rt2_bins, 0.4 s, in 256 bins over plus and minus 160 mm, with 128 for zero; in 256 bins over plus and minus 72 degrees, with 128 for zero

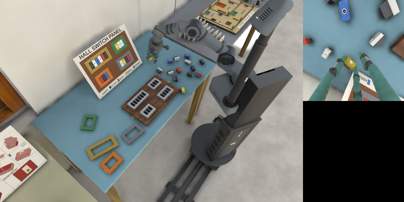R 559 433 1002, 19 6 -98, -94 -27 -20, 51. Base. Camera -592 906 2219, 53 -22 -82, -36 -93 1

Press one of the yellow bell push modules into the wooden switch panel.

0 91 144 142 126 134 103 177 128 128 128
